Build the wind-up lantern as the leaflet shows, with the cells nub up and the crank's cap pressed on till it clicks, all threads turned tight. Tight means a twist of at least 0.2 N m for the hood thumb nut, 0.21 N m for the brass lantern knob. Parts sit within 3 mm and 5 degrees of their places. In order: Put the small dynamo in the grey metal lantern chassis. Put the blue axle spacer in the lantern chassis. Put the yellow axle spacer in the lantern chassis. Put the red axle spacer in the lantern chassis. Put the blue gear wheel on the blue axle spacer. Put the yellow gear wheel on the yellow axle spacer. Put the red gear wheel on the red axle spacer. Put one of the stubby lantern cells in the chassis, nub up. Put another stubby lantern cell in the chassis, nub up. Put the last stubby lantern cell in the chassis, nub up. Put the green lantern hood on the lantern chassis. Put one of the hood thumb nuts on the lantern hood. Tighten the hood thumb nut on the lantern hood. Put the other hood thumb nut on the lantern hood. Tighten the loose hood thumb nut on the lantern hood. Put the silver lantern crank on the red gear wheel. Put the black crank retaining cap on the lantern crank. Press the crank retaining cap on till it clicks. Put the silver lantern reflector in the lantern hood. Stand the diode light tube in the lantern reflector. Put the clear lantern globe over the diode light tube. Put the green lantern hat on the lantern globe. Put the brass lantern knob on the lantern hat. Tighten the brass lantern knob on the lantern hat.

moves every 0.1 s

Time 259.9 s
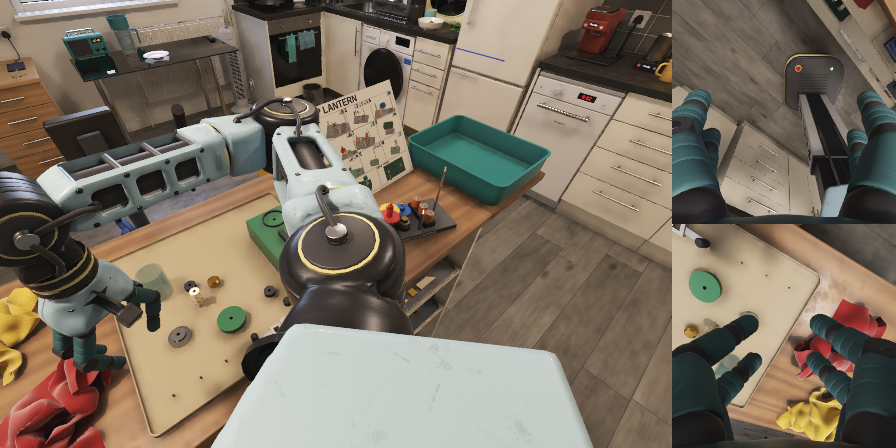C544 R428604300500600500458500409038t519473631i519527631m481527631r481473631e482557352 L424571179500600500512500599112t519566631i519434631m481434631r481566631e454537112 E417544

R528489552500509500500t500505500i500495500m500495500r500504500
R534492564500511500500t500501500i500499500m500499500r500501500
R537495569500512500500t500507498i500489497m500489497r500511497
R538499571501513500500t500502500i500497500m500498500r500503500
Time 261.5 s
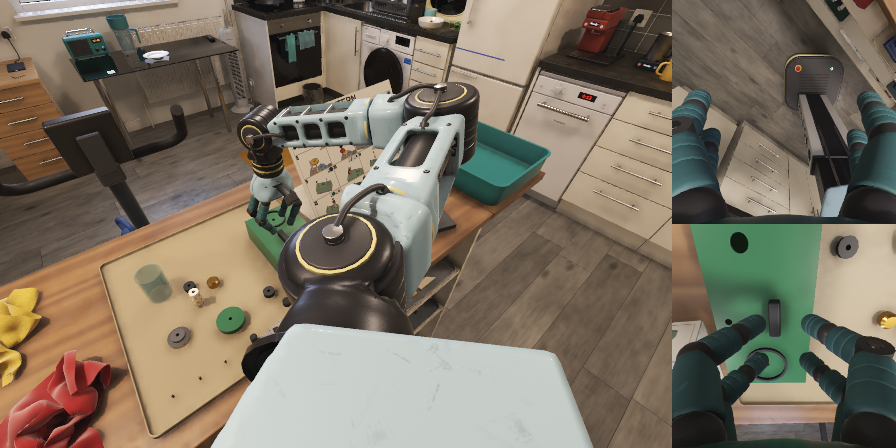C544 R467625377500600499422499438027t519478631i519522631m481522631r481478631e535551346 L423571179500600500512500599112t519566631i519434631m481434631r481566631e453537112 E417544

R506530506
R503518502
hold
hold
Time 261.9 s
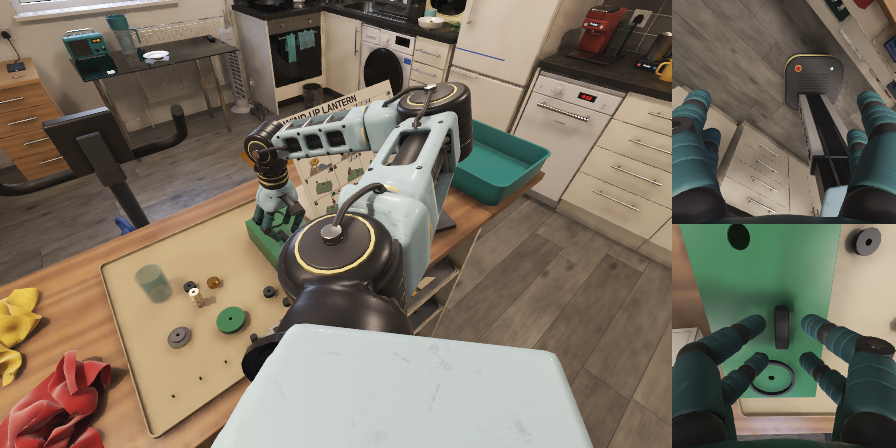C544 R468631379500600500421500438027t519478631i519522631m481522631r481478631e533551347 L423571179500600500512500599112t519566631i519434631m481434631r481566631e453537112 E417544

hold
hold
R502506498
R503512498500501500500
R504516498
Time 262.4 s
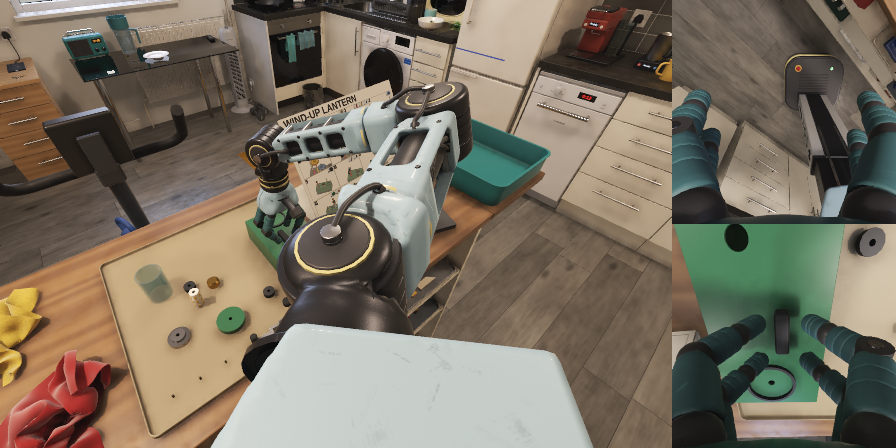C544 R469633378500600500421500439027t519478631i519522631m481522631r481478631e533551347 L423571179500600500512500599112t519566631i519434631m481434631r481566631e453537112 E417544

R503515499
R502511499
R501505499500500500500
hold
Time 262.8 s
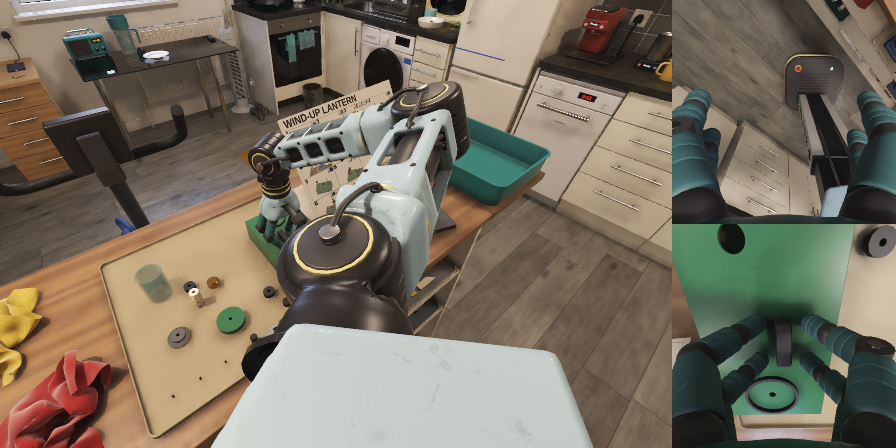C544 R469637378500600500421500439027t519478631i519522631m481522631r481478631e532551347 L423571179500600500512500599112t519566631i519434631m481434631r481566631e453537112 E417544

Rt500505500i500496500m500496500r500505500
hold
Rt500505500i500496500m500496500r500505500
Rt500505500i500496500m500496500r500505500
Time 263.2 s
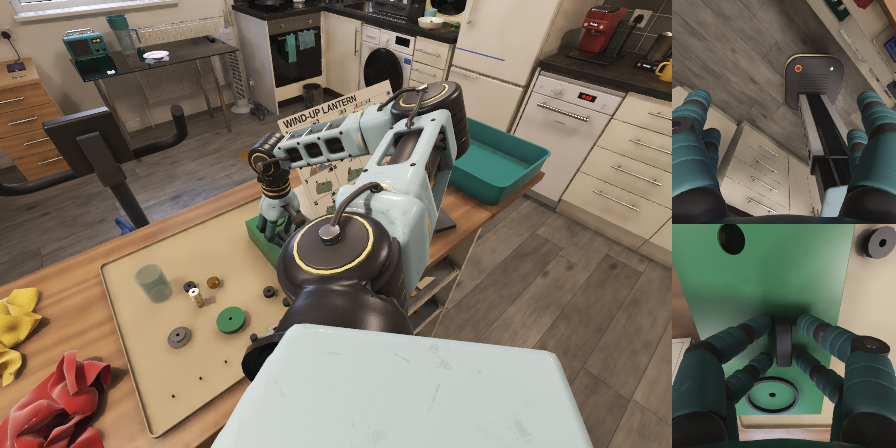C544 R469637378500600500421500439018t519483631i519518631m481518631r481483631e532551347 L423571179500600500512500599112t519566631i519434631m481434631r481566631e453537112 E417544

Rt500505500i500496500m500496500r500505500
Rt500505500i500496500m500496500r500505500
Rt500500499i500496500m500496500r500505500
Rt500499500i500498500m500501500r500505500
Rt500510496i500487495m500487495r500513494
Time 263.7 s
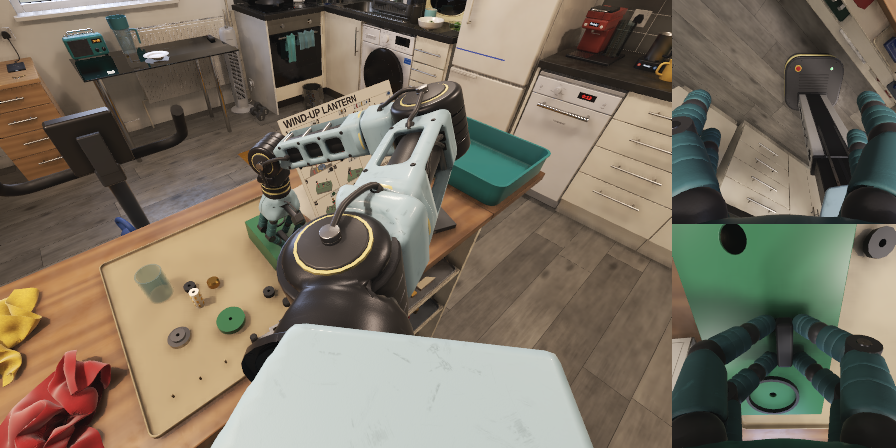C544 R469637378500600500421500439012t519486631i519514631m481515631r481487632e532551347 L423571179500600500512500599112t519566631i519434631m481434631r481566631e453537112 E417544

R501500499t500520491i500474486m500473486r500527485
Rt500526486i500464476m500464476r500536475
Rt500524486
Rt500523487r500534476
Rm500465477
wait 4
R501499498
hold
hold
hold
R502482497
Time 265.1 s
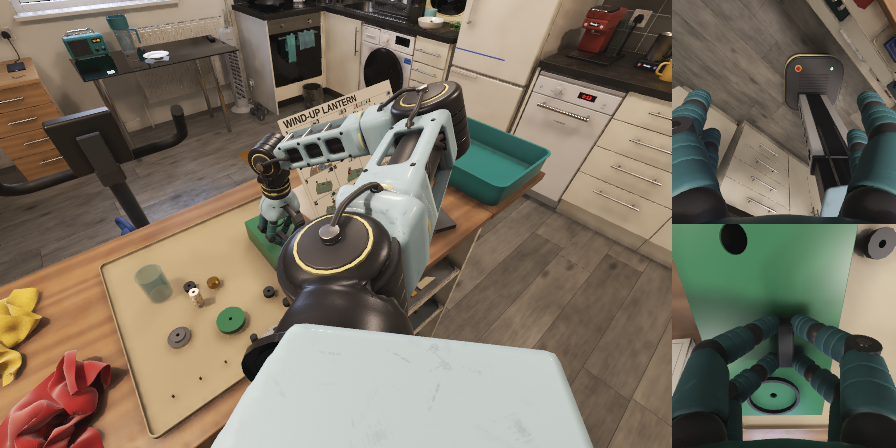C544 R469637378500600500421500439007t519489630i519513630m481513630r481490630e532551347 L423571179500600500512500599112t519566631i519434631m481434631r481566631e453537112 E417544

R502465495
R504448491e518497490
R507439487
R511434482
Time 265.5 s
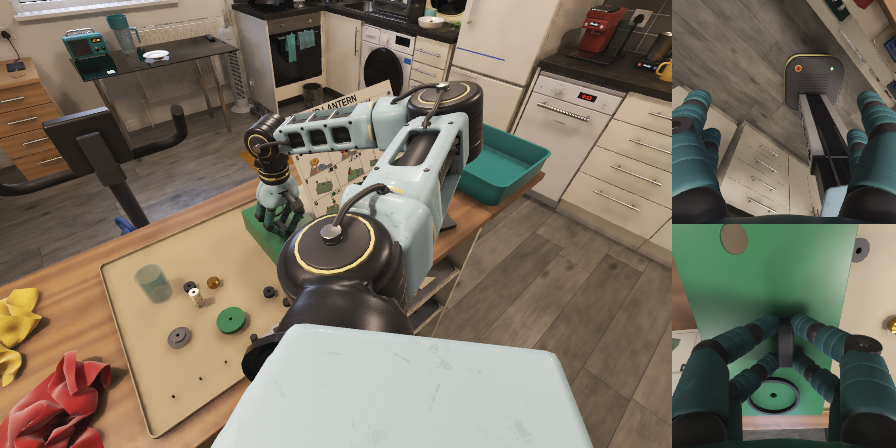C544 R470624376500600500421500439007t519489630i519513630m481513630r481490631e537550344 L423571179500600500512500599112t519566631i519434631m481434631r481566631e453537111 E417544

R516434479
R523436477
R530440479499501499500e528495477
R539445484499506499500e529498474
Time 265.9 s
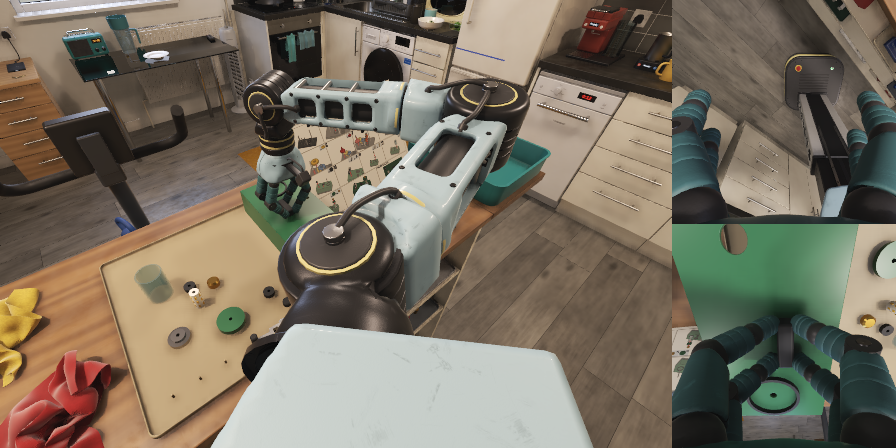C544 R474606370499600501421500439007t519489630i519513630m481513630r481490631e546547338 L423571179500600500512500599112t519566631i519434631m481434631r481566631e453537112 E417544

R547450491499514499500
R553457500499526500500
R558464509499536500500
R559472518500545500500e521492471
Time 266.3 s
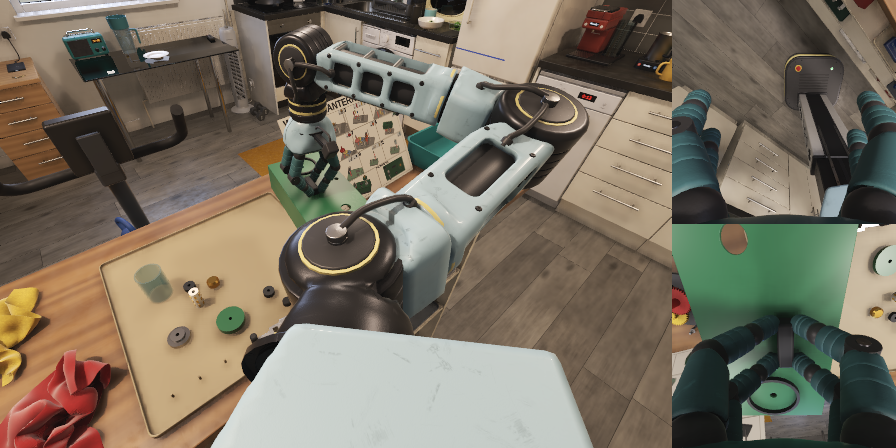C544 R489591368500600500411500454007t519489630i519513630m481513630r481490631e555546328 L423571179500600500512500599112t519566631i519434631m481434631r481566631e453537112 E417544

R559478525500549499500e515495478
R558483530500552499500e510502486
R557488534500552499500e505506494
R556492538500553499500e502505498
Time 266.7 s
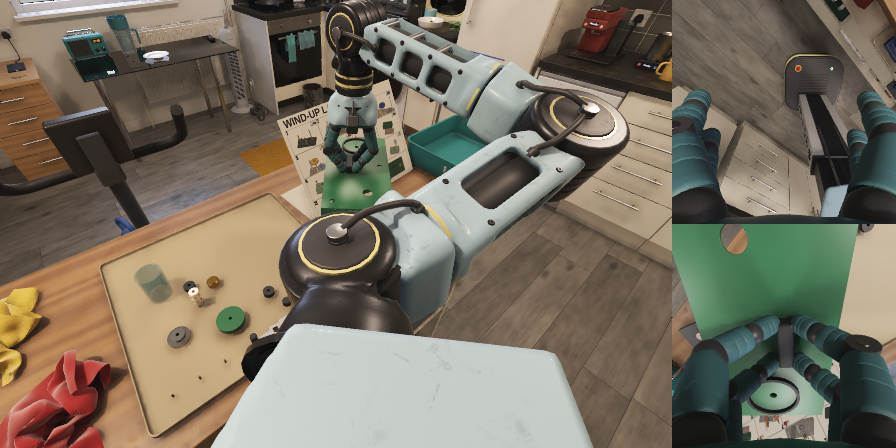C544 R509583377500600500401500512007t519489630i519513630m481513630r481490631e559546322 L423571179500600500512500599112t519566631i519434631m481434631r481566631e453537112 E417544

R556496540500553499500
R555498543500552499500
R555501544500550499500
R554503545501548499500
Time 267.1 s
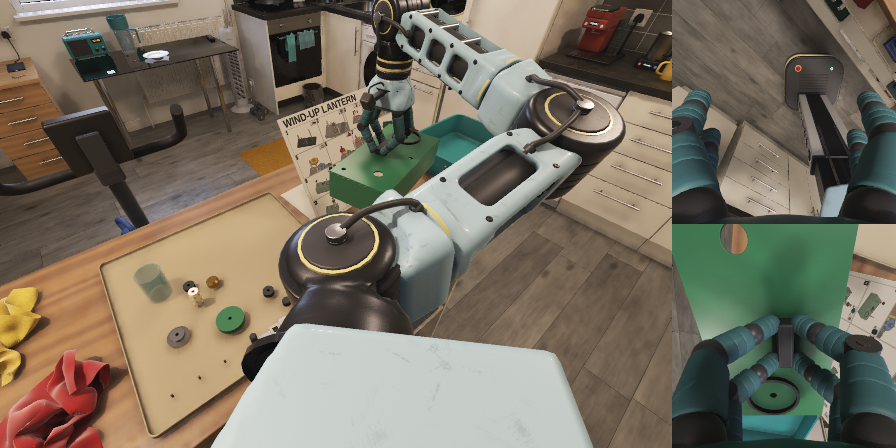C544 R524582389500600499419500558007t519489630i519513630m481513630r481490631e558545324 L423570179500600500512500599112t519566631i519434631m481434631r481566631e453537112 E417544

R553507546501545499500e484498521
R551511545502539499500
R547515542502532499500
R538519533502521498500
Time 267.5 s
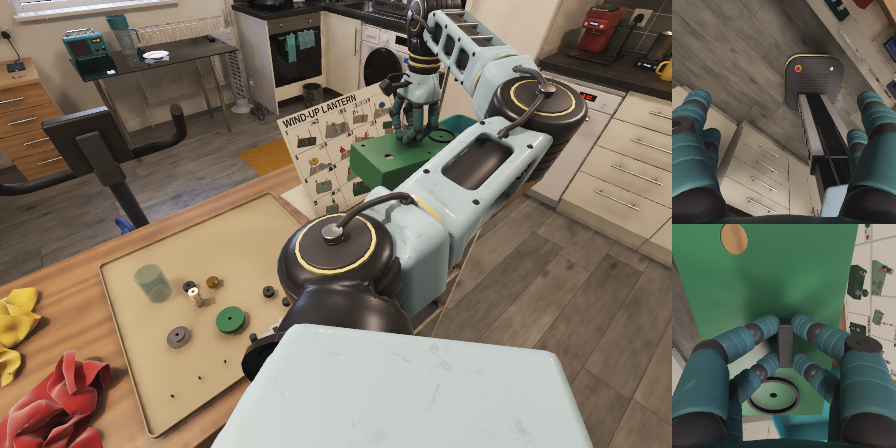C544 R542586405499600499458500591007t519489630i519513630m481513630r481490631e552545331 L423570179500600500512500599112t519566631i519434631m481434631r481566631e453537112 E417544

R527519522r500533477
R516514512
hold
hold
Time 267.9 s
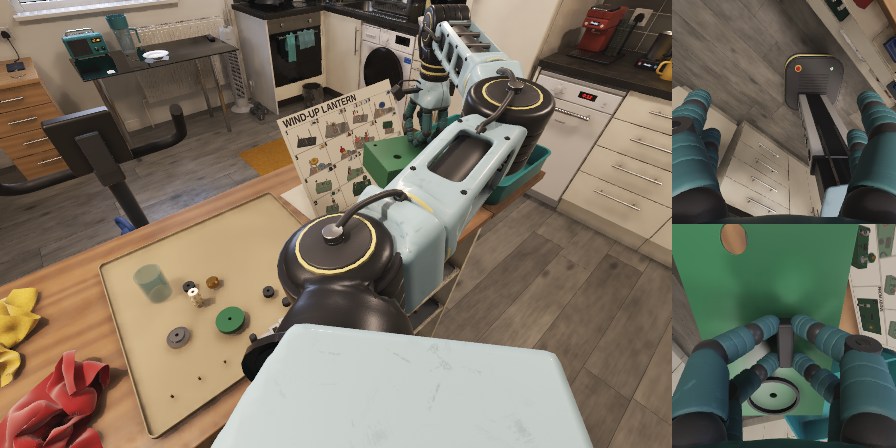C544 R549591411500600500467500594007t519489630i519513630m481513630r481490631e548546335 L423570179500600500512500599112t519566631i519434631m481434631r481566631e453537111 E417544

hold
hold
R500510500
R501521500500501500500
